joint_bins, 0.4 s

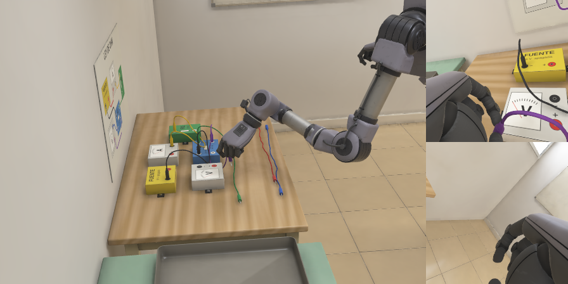R joints 0 14 131 0 -83 14, 468 -341 208, 21 -9 -97, 96 -15 22, 10, tips 16 28 109, 22 64 110, 5 43 74, -11 40 66, -27 37 60. L joints 6 20 98 -16 -88 89, 477 489 102, 26 -1 -97, -9 -100 -2, 0, tips 14 -35 108, 22 -55 110, 5 -45 62, -12 -43 55, -28 -40 51. Torso joints 599. Base. Camera -687 1611 918, 67 -61 -42, -69 -72 -6

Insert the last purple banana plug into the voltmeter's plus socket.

128 129 128 128 128 129 27 128 128 128 128 128 128 128 128 128 128 128 128 128 128 128 121 141 119 152 194 185 0 129 124 126 128 131 126 128 128 128 128 128 128 128 128 128 128 128 128 128
